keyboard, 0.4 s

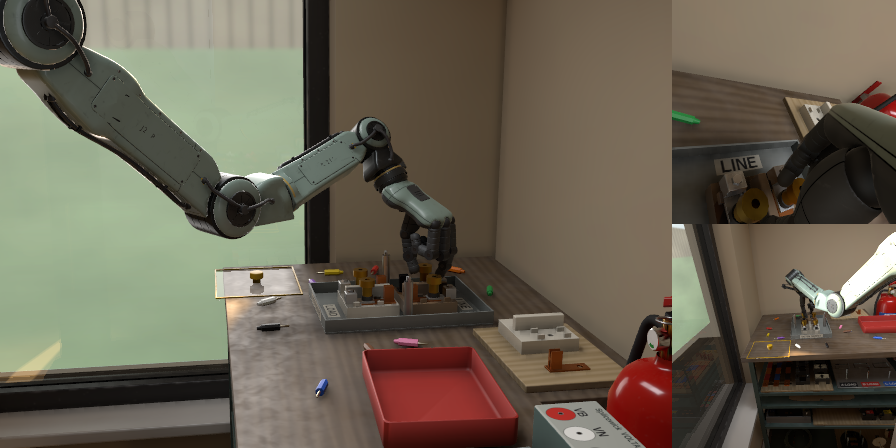R 171 420 1465, 0 100 0, 81 0 -58, 19, tips 19 28 149, 20 81 150, 8 52 89, -13 48 80. Base. Camera 500, 0 22 97, 100 0 0

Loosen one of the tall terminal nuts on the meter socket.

> a19 w27 x3 B 0 0 -0.1
